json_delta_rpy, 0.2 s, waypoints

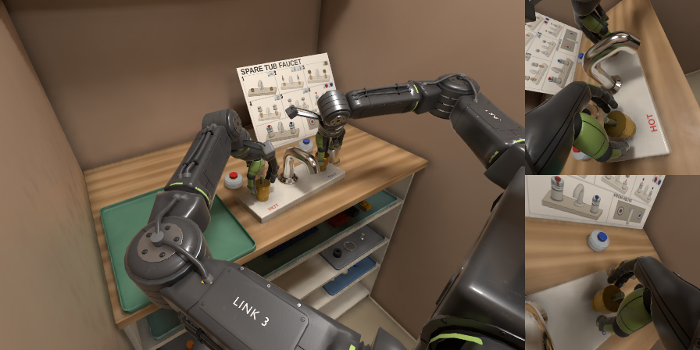R 515 -269 68, 0 0 -100, 52 -85 0, 54, tips 15 12 124, 24 81 125, 6 82 125, -10 40 66, -21 39 59. L 538 -42 72, -1 0 -100, -15 99 0, 54, tips 15 -13 124, 24 -81 125, 6 -82 125, -10 -40 66, -21 -39 60. Base. Camera 111 354 505, 60 -56 -57, -69 -72 -1

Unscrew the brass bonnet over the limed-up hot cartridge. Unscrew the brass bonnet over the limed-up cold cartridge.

{"right": {"position": {"x": -0.7, "y": -0.1, "z": -1.5}, "rotation": {"roll": -0.4, "pitch": 0.6, "yaw": -22.0}, "thumb": {"thumb_x": 0.1, "thumb_y": 0.1, "thumb_z": 0.0}, "index": {"index_x": 0.2, "index_y": 0.7, "index_z": 0.0}, "little": {"little_x": 0.2, "little_y": 0.2, "little_z": 0.0}}, "left": {"position": {"x": 0.6, "y": -0.3, "z": -1.3}, "rotation": {"roll": 0.0, "pitch": 0.1, "yaw": -22.5}, "thumb": {"thumb_x": 0.1, "thumb_y": -0.1, "thumb_z": 0.0}, "index": {"index_x": 0.0, "index_y": -0.1, "index_z": 0.0}, "middle": {"middle_x": 0.0, "middle_y": 0.2, "middle_z": 0.0}, "ring": {"ring_x": 0.0, "ring_y": -0.1, "ring_z": 0.2}, "little": {"little_x": -0.3, "little_y": -0.4, "little_z": -0.6}}, "base": {"forward": 0.0, "left": 0.1, "turn_left": 0.0}}
